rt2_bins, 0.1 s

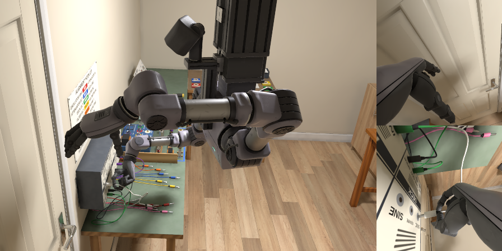R 454 -253 1039, 75 66 -7, -37 33 -87, 0, tips 14 39 108, 21 53 111, 5 45 62, -12 43 56, -28 40 51. L 502 367 1620, 13 -18 -98, -98 15 -16, 96, tips 15 12 123, 26 -105 124, 5 -106 125, -16 -106 122, -40 -102 103. Base. Camera 481 1174 2103, -22 -86 -47, -97 23 4

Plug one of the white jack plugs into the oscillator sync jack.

0 129 128 128 128 128 128 254 128 128 128 128 128 128 128 128 128 128 128 128 128 128 128 128 128 128 128 128 128 0 128 128 128 128 128 128 128 128 128 128 128 128 128 128 128 128 128 128
